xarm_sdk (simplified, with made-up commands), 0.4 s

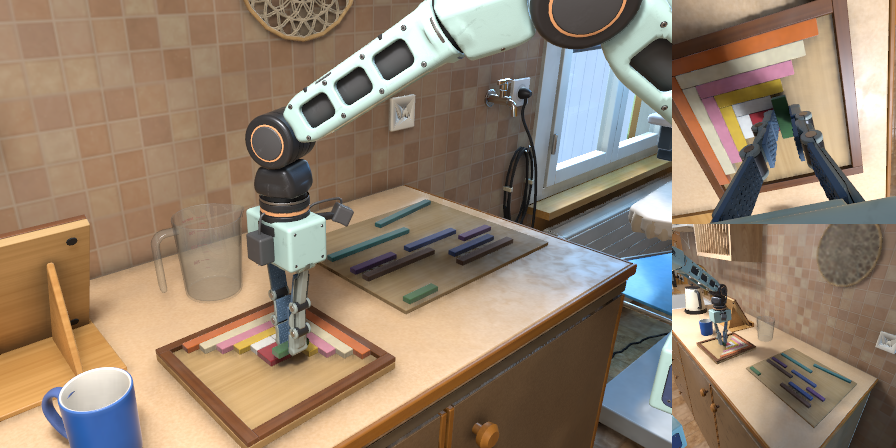R 521 305 62, 0 0 -100, -99 16 0, 17. Base. Camera 38 783 513, 59 -71 -39, -77 -64 -1
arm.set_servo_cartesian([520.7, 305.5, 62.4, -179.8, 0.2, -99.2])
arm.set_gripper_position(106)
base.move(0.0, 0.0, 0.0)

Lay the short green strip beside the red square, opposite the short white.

arm.set_servo_cartesian([520.5, 310.9, 59.3, -179.9, 0.7, -99.6])
arm.set_gripper_position(81)
